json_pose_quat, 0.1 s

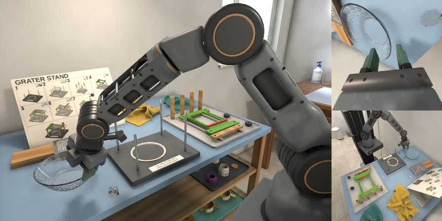R 531 293 942, 47 7 -88, -87 -12 -47, 45. Base. Camera 7 486 1305, 66 -66 -36, -71 -70 -2
{"arm": {"position": [0.531, 0.293, 0.942], "rotation": [0.185, -0.732, 0.636, -0.159], "gripper": 0.045}, "base": [0.000, 0.000, 0.000]}

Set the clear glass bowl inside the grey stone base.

{"arm": {"position": [0.534, 0.292, 0.934], "rotation": [0.185, -0.732, 0.637, -0.159]}}
